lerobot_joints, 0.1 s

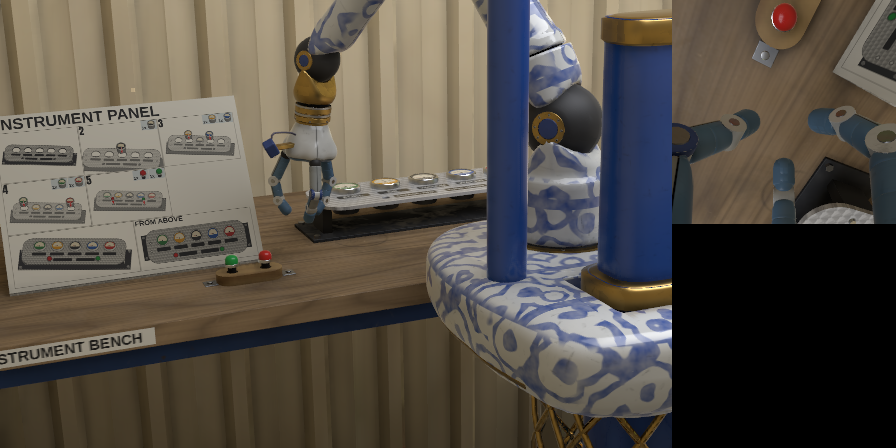R joints -37 24 1 115 4 34 37, 401 282 96, 7 11 -99, 100 -5 6, 42, tips 0 -29 146, 26 14 147, -25 15 147. Torso joints 571. Base. Camera -1226 776 554, 91 -31 -28, -33 -94 -4
{"j1.pos": -37.3, "j2.pos": 24.0, "j3.pos": 0.9, "j4.pos": 114.5, "j5.pos": 4.0, "j6.pos": 34.4, "j7.pos": 37.4, "grip.pos": 30, "thumb_x.pos": 0.0, "thumb_y.pos": -28.9, "thumb_z.pos": 146.4, "index_x.pos": 25.6, "index_y.pos": 14.2, "index_z.pos": 146.8, "middle_x.pos": -25.3, "middle_y.pos": 14.5, "middle_z.pos": 146.8, "t1.pos": 570.7, "forward.pos": 0.0, "left.pos": 0.0, "turn_left.pos": 0.0}

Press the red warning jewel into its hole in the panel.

{"j1.pos": -45.1, "j2.pos": 29.0, "j3.pos": 0.2, "j4.pos": 107.6, "j5.pos": 1.1, "j6.pos": 39.7, "j7.pos": 45.5, "grip.pos": 30, "thumb_x.pos": 0.0, "thumb_y.pos": -29.2, "thumb_z.pos": 146.4, "index_x.pos": 25.2, "index_y.pos": 14.5, "index_z.pos": 146.1, "middle_x.pos": -25.4, "middle_y.pos": 14.1, "middle_z.pos": 146.0, "t1.pos": 570.7, "forward.pos": 0.1, "left.pos": 0.1, "turn_left.pos": 0.0}
